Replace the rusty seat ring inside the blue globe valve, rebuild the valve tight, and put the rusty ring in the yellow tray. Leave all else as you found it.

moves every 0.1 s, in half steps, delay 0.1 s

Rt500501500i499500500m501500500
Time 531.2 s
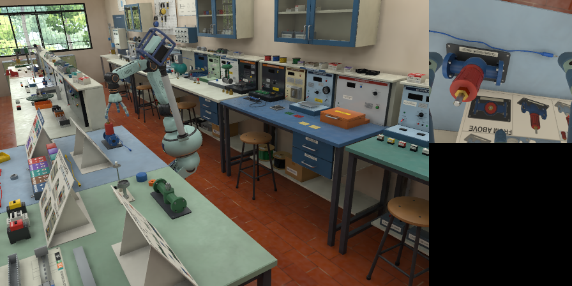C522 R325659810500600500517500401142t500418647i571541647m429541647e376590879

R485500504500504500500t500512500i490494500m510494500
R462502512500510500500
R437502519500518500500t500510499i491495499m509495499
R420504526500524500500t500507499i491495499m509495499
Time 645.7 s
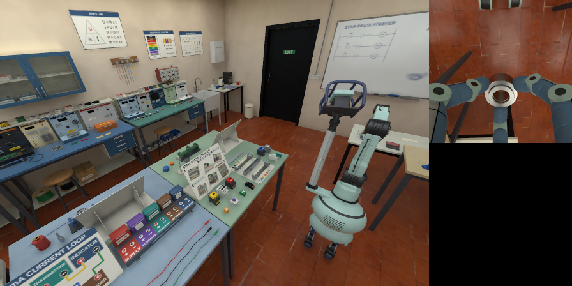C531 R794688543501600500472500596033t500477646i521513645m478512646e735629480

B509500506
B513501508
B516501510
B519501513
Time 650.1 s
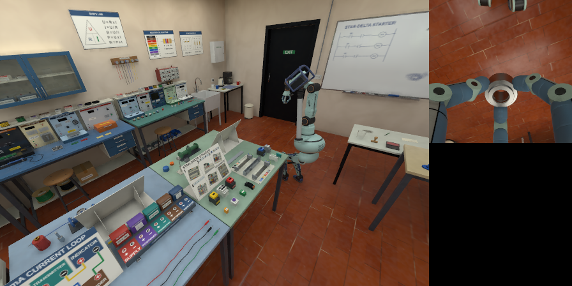C531 R723688806500600501400500504033t500476646i521512645m479513646e766629726

B563505542
Rt500522489i468484479m531484480 B561504540
B559504539
B557504538
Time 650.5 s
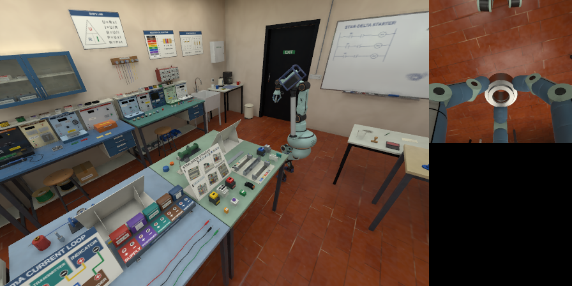C531 R699688823500600501400500491033t500476646i521512645m478512646e751629750

B554504536
B552504534
B549503533
B547503531
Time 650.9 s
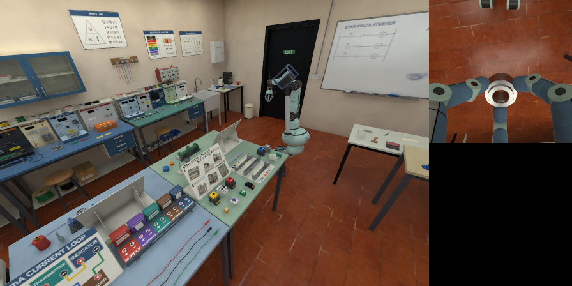C531 R677688836500600501402500480033t500476646i521512645m478512646e736629769

B544503529
B541503527
B538502526
B534502523
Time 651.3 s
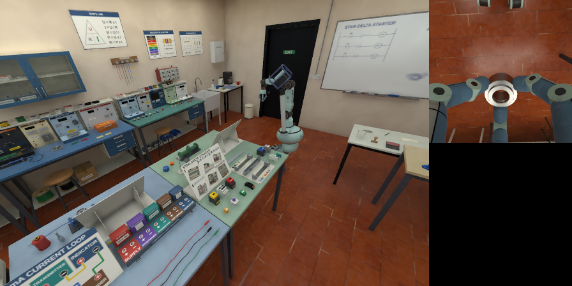C531 R658688844500600501404500472033t500476646i521512645m478512646e723629783

B531502521
B528501519
B525501517
B522501514
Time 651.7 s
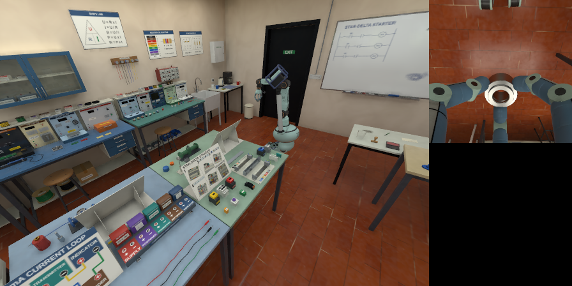C531 R644688848500600501406500466033t500476646i521512645m478512646e712629792

B518501512
B515501510
B511501508
B508500505
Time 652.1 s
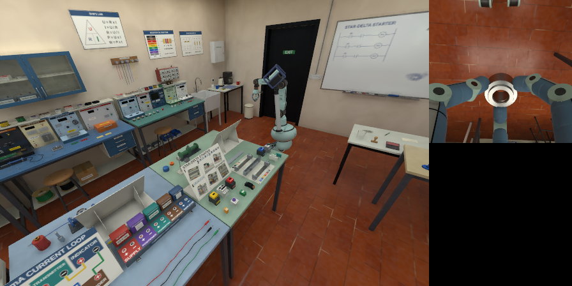C531 R636688850500600501407500462033t500476646i521512645m478512646e706629797

hold
B502500501
B503500502
B506500503
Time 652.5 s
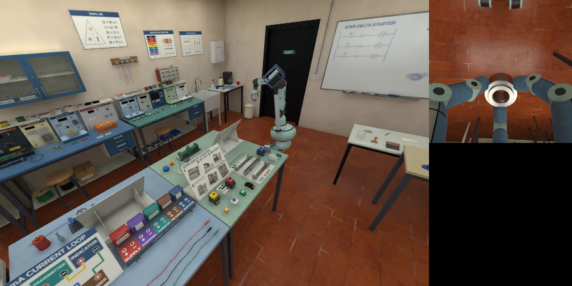C531 R635688851499600501408500462033t500476646i521512645m478512646e704629799

B510500505
B514500507
B517500509
B520499511
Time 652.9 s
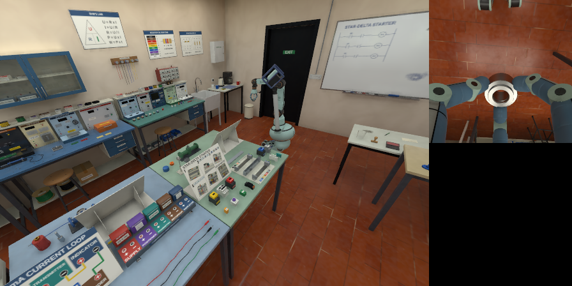C531 R630688853499600501408500460033t500476646i521512645m478512646e701629801

B523499513
B527500514
B530500516
B533500517
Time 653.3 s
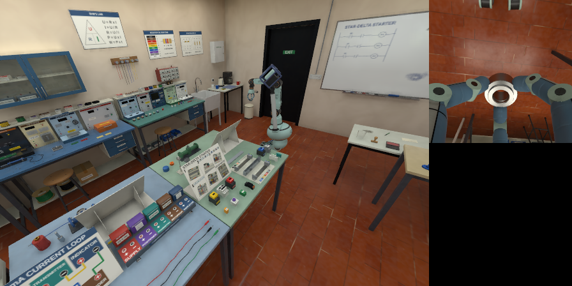C531 R618688857499600501410500456033t500476646i521512645m478512646e690629809

B536499519
B539499521
B542500523
B545500524
